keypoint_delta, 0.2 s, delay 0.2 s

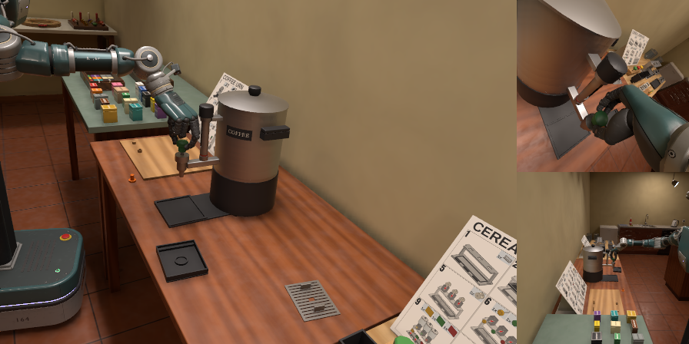R -156 429 987, 1 100 0, 91 -1 -42, 27, tips 15 24 124, 24 65 125, 5 66 125, -10 43 56, -22 42 51. Base. Camera 656, 5 45 89, 99 -12 0

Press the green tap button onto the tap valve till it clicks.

R500503501485499506515499492t500492500i500510500m500511500r500497503l500499503 B500500500
